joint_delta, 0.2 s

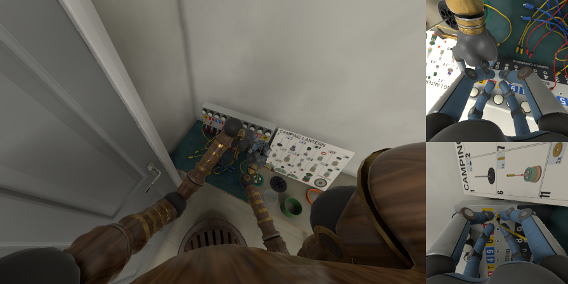R joints -11 -23 8 107 -92 -44 -37, 568 -436 164, 76 -65 -3, 44 55 -71, 26, tips 0 -23 179, 23 0 179, 0 23 179, -22 0 179. L joints -27 24 -24 104 16 -96 -20, 535 -296 254, 21 -45 -87, -16 86 -48, 19, tips 0 19 178, 19 0 179, 0 -20 179, -20 0 179. Torso joints 511. Base. Head -10 54. Camera 106 -16 945, 57 -10 -81, -18 -98 0

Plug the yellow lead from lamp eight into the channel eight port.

R499477480527500479494501t500500500i500500500m500500500r499500499 L500500500500500500500499t500500500i500500500m500499500r500500500 B500500500 E500500
